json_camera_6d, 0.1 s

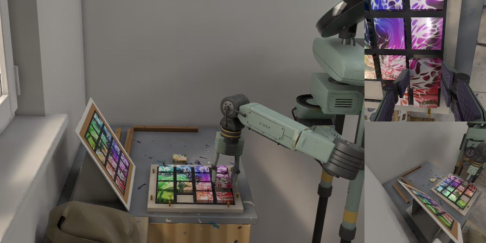R 135 180 1664, -11 92 37, 99 9 6, 49. Base. Camera 847, 3 -93 -37
{"arm": {"position": [0.135, 0.180, 1.664], "rotation": [-0.022, -0.372, 0.928, 0.994, 0.094, 0.062], "gripper": 0.049}, "base": [0.000, 0.000, 0.000]}

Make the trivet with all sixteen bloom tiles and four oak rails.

{"arm": {"position": [0.135, 0.183, 1.665], "rotation": [-0.022, -0.373, 0.927, 0.994, 0.095, 0.062], "gripper": 0.040}, "base": [0.000, 0.000, 0.000]}
